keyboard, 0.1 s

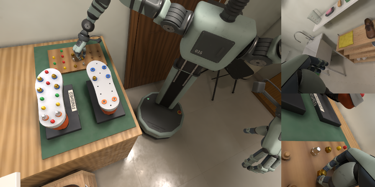R -270 698 664, 0 100 0, -61 0 -79, 4, tips 13 28 105, 13 52 106, 5 37 55, -8 34 50. L 349 357 76, 0 100 0, 38 0 92, 81, tips 13 10 103, 18 -89 104, 3 -89 105, -11 -90 102. Base. Camera 737, 13 84 52, 99 -15 0

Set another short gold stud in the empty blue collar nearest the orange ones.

R> r6 x4 middle 0 1 -1 ring 0 1 -1
